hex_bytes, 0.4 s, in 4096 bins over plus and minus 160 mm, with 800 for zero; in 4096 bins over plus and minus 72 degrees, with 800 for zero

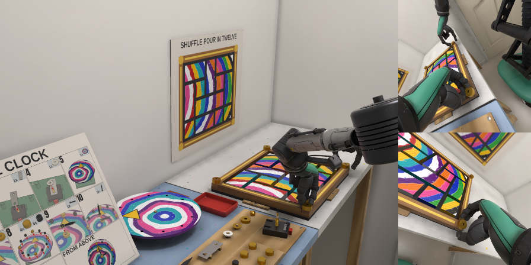R 479 531 1298, -3 100 2, -75 -4 66, 34, tips 15 22 124, 24 70 126, 6 71 125, -10 41 66, -22 39 59. L 284 530 1023, 2 100 4, -54 4 -84, 0, tips 5 -44 119, 25 -61 125, 6 -54 123, -10 -43 56, -22 -42 51. Base. Camera 574, 0 32 95, 100 -1 0

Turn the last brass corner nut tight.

800800800800800800A68800800800800800800800800800800800800800800800800800800800800800E377F597B8808236E884C80F70983D7FD81B86180381183A800800800
